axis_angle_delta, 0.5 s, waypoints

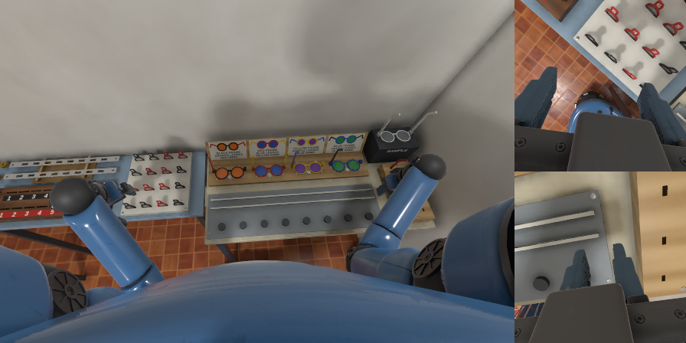R 399 -486 84, 12 0 -99, 1 -100 0, 30. L 369 399 211, 32 20 -93, 53 -85 0, 94. Base. Camera 94 -4 856, 47 -3 -88, -6 -100 0

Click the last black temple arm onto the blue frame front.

right position: -0.2 -13.2 -0.1; rotation: -0.27 -0.95 0.18 0.6
left position: 0.0 0.0 0.0
base: 0.0 0.0 0.0
